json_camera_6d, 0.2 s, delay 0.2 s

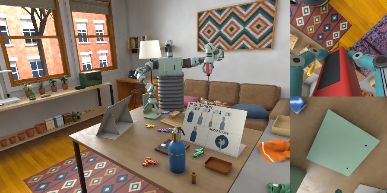R 81 155 1911, 7 96 26, -56 25 -79, 142, tips 0 -96 138, 83 48 138, -83 48 138. L 631 -243 1869, 6 97 25, 88 -17 44, 40, tips 0 26 145, 26 -15 145, -24 -13 145. Base. Camera 705, -7 -96 -26
{"right": {"position": [0.081, 0.155, 1.911], "rotation": [0.825, 0.091, -0.558, -0.561, 0.251, -0.789], "gripper": 0.142, "thumb": [0.000, -0.096, 0.138], "index": [0.083, 0.048, 0.138], "middle": [-0.083, 0.048, 0.138]}, "left": {"position": [0.631, -0.243, 1.869], "rotation": [-0.468, -0.198, 0.861, 0.882, -0.171, 0.440], "gripper": 0.040, "thumb": [0.000, 0.026, 0.145], "index": [0.026, -0.015, 0.145], "middle": [-0.024, -0.013, 0.145]}, "base": [0.000, 0.000, 0.000]}

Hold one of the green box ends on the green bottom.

{"right": {"position": [0.081, 0.154, 1.911], "rotation": [0.825, 0.091, -0.558, -0.561, 0.250, -0.789], "gripper": 0.142, "thumb": [0.000, -0.096, 0.138], "index": [0.083, 0.048, 0.138], "middle": [-0.083, 0.047, 0.138]}, "left": {"position": [0.630, -0.246, 1.870], "rotation": [-0.468, -0.197, 0.861, 0.882, -0.172, 0.440], "gripper": 0.026, "thumb": [0.000, -0.013, 0.119], "index": [-0.022, 0.011, 0.103], "middle": [0.023, 0.011, 0.103]}, "base": [0.000, 0.000, 0.000]}
